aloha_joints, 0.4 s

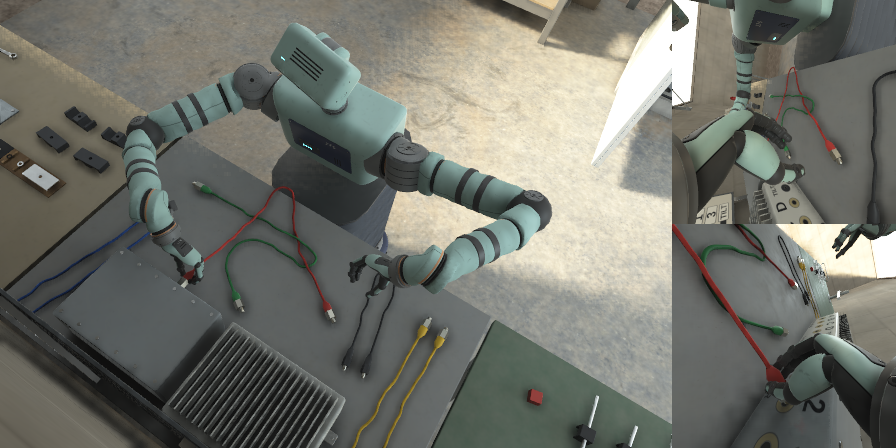R joints 82 49 -46 91 -110 81 108, 592 -67 57, 32 3 -95, -12 99 -1, 13, tips 15 24 104, 21 51 106, 6 50 105. L joints 119 113 -91 116 -57 82 60, 428 300 167, 41 -15 -90, 35 94 0, 33, tips 13 -16 104, 20 -63 106, 5 -62 105. Torso joints 138. Base. Camera 889 424 1141, -49 -22 -85, -54 84 9
[2.077, 1.975, -1.582, 2.033, -1.002, 1.425, 1.048, 0.41, 0.013, -0.016, 0.104, 0.020, -0.063, 0.106, 0.005, -0.062, 0.105, 1.434, 0.862, -0.806, 1.593, -1.925, 1.408, 1.888, 0.17, 0.015, 0.024, 0.104, 0.021, 0.051, 0.106, 0.006, 0.050, 0.105, 0.138, 0.000, 0.000, 0.000]

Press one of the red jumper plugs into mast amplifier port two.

[2.079, 1.982, -1.580, 2.039, -1.003, 1.426, 1.050, 0.42, 0.013, -0.016, 0.105, 0.020, -0.063, 0.105, 0.005, -0.062, 0.105, 1.412, 0.890, -0.794, 1.675, -1.942, 1.400, 1.944, 0.00, 0.011, 0.039, 0.099, 0.019, 0.041, 0.102, 0.005, 0.042, 0.102, 0.138, 0.000, 0.000, 0.000]
